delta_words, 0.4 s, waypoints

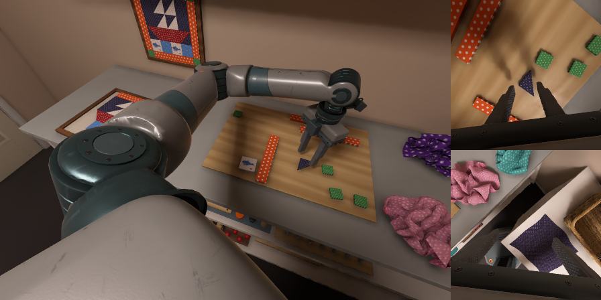R 538 307 -122, 0 100 0, 32 0 -95, 128. L 276 526 415, -1 100 0, 36 0 -93, 52. Base. Head 52 50. Camera 581, 0 77 64, 100 0 0

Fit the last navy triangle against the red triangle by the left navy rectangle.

R right 0 L down 28 away 1 cw 1 B500500500 E500500
